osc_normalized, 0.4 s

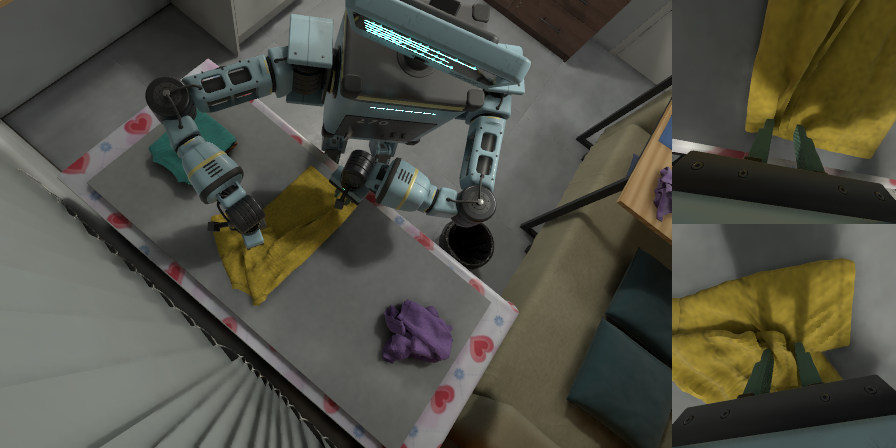R 413 -376 42, -1 -1 -100, -92 -40 1, 30. L 274 -105 38, 3 -3 -100, -62 -79 0, 29. Base. Camera 684 -285 1086, -29 14 -95, -1 99 16

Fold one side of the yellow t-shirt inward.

[-0.001, 0.003, -0.022, -0.001, 0.005, -0.002, 0.45, -0.002, -0.001, -0.023, 0.000, 0.000, 0.000, 0.48, 0.000, 0.000, 0.000]
